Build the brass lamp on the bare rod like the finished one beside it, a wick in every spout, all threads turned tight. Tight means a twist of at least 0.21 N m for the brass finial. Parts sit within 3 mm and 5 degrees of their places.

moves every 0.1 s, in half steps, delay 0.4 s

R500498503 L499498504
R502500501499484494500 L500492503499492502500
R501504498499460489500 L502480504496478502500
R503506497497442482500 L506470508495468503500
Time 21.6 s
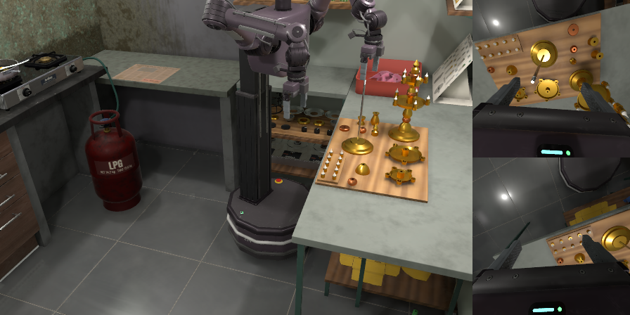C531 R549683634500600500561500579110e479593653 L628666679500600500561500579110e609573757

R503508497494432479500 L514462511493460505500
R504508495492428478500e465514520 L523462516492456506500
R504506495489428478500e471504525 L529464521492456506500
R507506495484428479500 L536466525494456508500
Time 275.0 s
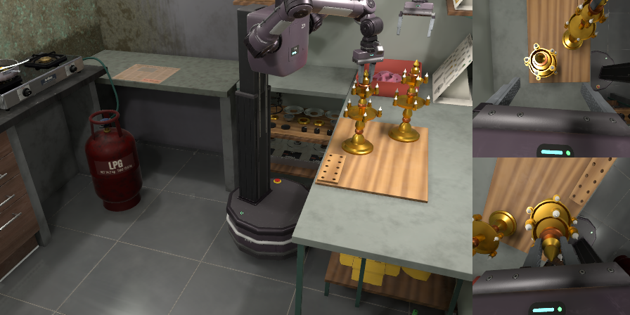C531 R623670672500600500401500485031e550586655 L681638714484593468410500544110e638584793

R499498502498608499500e504502501
R499498502500608497500e503500503
R499498502498608499500e503498503
R499498502498608499500
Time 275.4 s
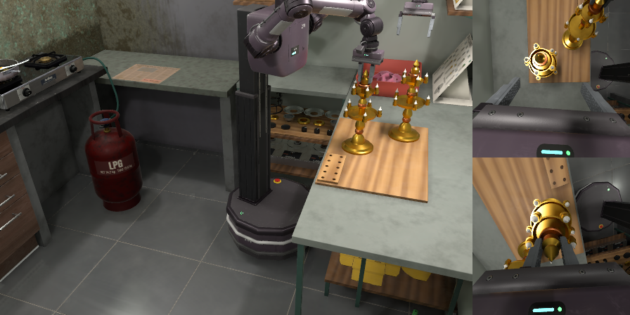C531 R623670672500600500422500562031e550586656 L681638714484593468410500544110e638584793

R499498502498608499500e507506498
R499498502500600500513e505500504
R499498502500562500500
R500498500498522499500
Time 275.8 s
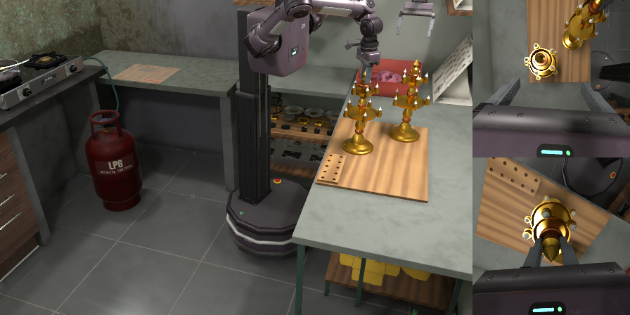C531 R623670672500600500492500600031e550586655 L681638714484593468410500544110e638584793

hold
hold
hold
R494498501500492500500
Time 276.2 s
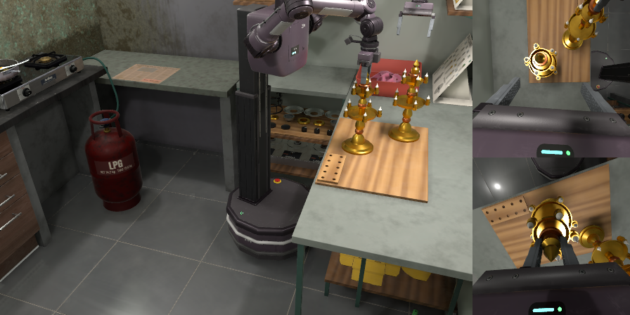C531 R623670672500600500556500583031e551587655 L681638714484593468410500544110e638584793

R494498501500458500500
R496498499500420500500e500486516
R497500500500400500500
R497498500500398500500e499482523
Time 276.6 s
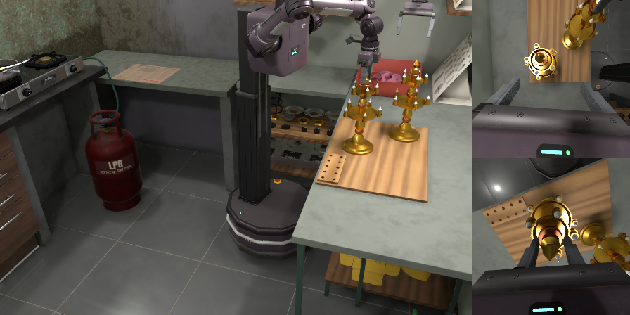C531 R624670672500600500557500582044e551587655 L681638714484593468410500544110e638584793

R496500502500398500500
R497498500500398500500
R497498500500398500500e500480526
R497500500500398500500e502486520
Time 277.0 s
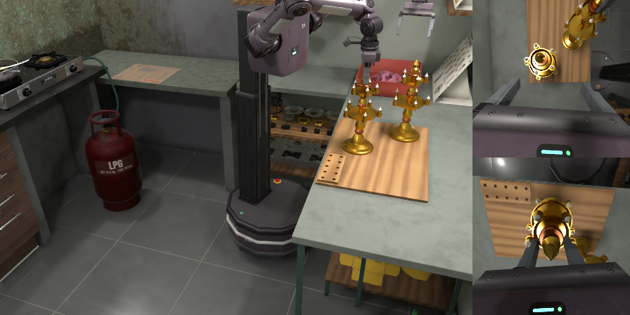C531 R624670672500600500510500600044e550585657 L681638714484593468410500544110e638584793

R497498500500398500500
R496498499500398500500e506502502
R497500500500398500500e508508494
R497500500500398500500
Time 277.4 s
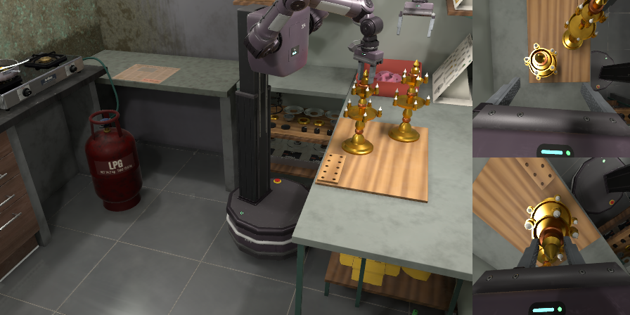C531 R624670672500600500437500578044e548580662 L681638714484593468410500544110e638584793

R496498499500398500500e506502499
R496498502500398500500
R497500500500398500500e506504499
R497498500500398500500e505506497
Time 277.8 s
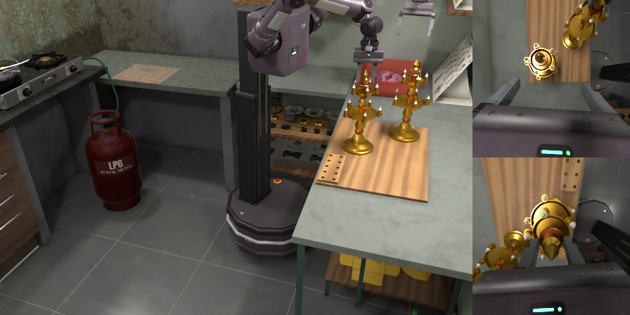C531 R624670672500600500401500511044e548579662 L681638714484593468410500544110e638584793

R497498500500398500500
R497500500500398500500e504502501
R497500500500398500500
R497498500500398500500e506504499
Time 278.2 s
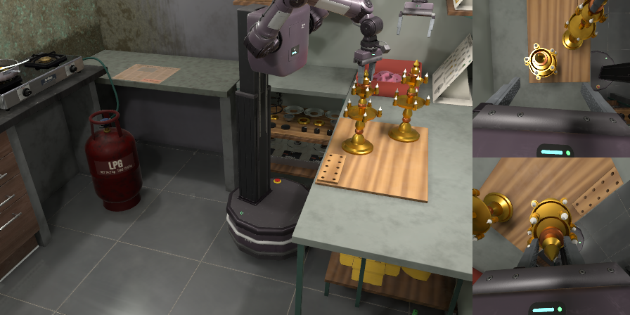C531 R623670672500600500421500438044e548579663 L681638714484593468410500544110e638584793

R497498500500398500500e505508494
R496500499500398500500e505504497
R496498499500398500500e504502501
R497498500500398500500e504502501
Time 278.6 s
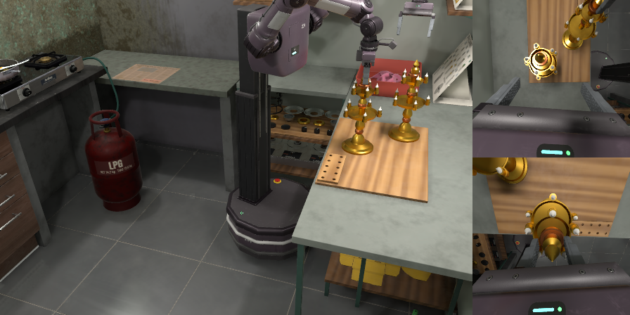C531 R624670672500600500487500401044e548579663 L681638714484593468410500544110e638584793

R497498500500398500500
R497498500500398500460e506502502
R497500500500398500460
R497500500502406501460
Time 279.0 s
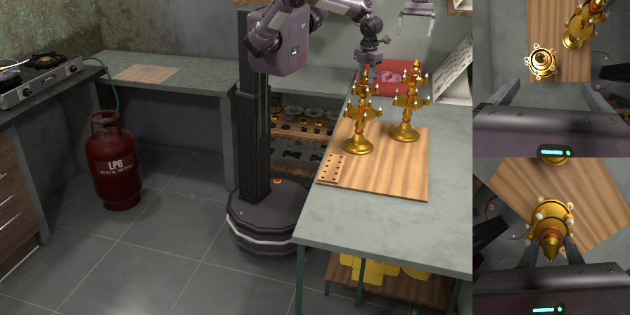C531 R623670672500600500560500420044e548579663 L681638714484593468410500544110e638584793

R497498500500442500500
R497498500500480500460
R498498499500496500469
hold
